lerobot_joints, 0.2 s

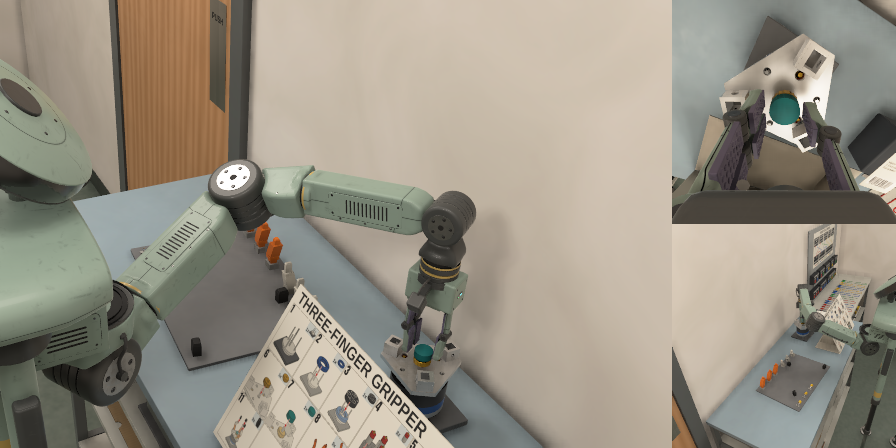R joints -27 115 84 84 65 98 95, 735 -173 155, -1 0 -100, 43 -91 0, 38. Torso joints 615. Base. Camera -15 -936 1014, 49 70 -52, 84 -53 9
{"j1.pos": -27.4, "j2.pos": 114.6, "j3.pos": 83.8, "j4.pos": 84.3, "j5.pos": 65.3, "j6.pos": 98.0, "j7.pos": 94.8, "grip.pos": 32, "t1.pos": 614.8, "forward.pos": 0.0, "left.pos": 0.0, "turn_left.pos": 0.0}

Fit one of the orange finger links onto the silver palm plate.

{"j1.pos": -28.8, "j2.pos": 115.9, "j3.pos": 82.5, "j4.pos": 83.4, "j5.pos": 64.3, "j6.pos": 99.7, "j7.pos": 95.3, "grip.pos": 27, "t1.pos": 614.8, "forward.pos": 0.0, "left.pos": 0.0, "turn_left.pos": 0.0}
